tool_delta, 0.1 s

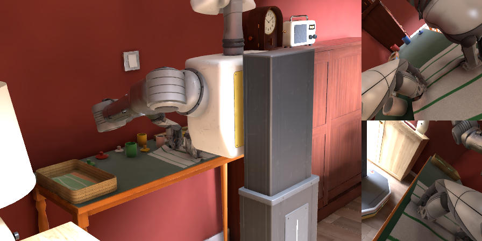R 42 581 1717, -1 100 -1, -76 -1 -65, 0, tips 18 49 131, 24 62 133, 8 54 135, -12 57 131. L -56 579 1834, 1 100 1, -76 1 -65, 0, tips 19 -50 133, 25 -63 135, 6 -51 135, -11 -52 132. Base. Camera 596, -1 24 97, 100 4 0

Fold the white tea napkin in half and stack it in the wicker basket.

R502500502500501500500t503527486i498487495m498489495r500500500 L500500502500500500500t504469482i496517493m500512493r500500500 B500500500
